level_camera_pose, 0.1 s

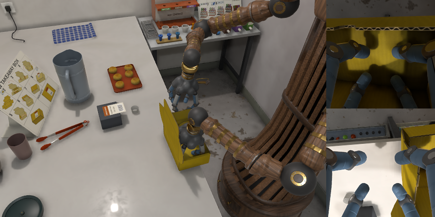R 89 953 1016, -13 99 -3, -57 -10 -82, 71, tips 0 -46 179, 45 1 179, 0 45 178, -45 0 179. L 108 1058 817, -10 98 19, 85 19 -49, 58, tips 0 39 178, 38 0 179, 0 -38 179, -45 -4 180. Base. Camera 1836, 0 69 72, 100 0 0
R522738504487599497443490418071t500500500i500500500m500500500r500500500 L527765454490598519585519451058t500500500i500500500m500500500r500500500 B500500500

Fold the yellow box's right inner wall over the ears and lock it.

R521738499494600498450496413071i499502499 L528770455489597523585521451073t500507503i496500498m500503498r503503499
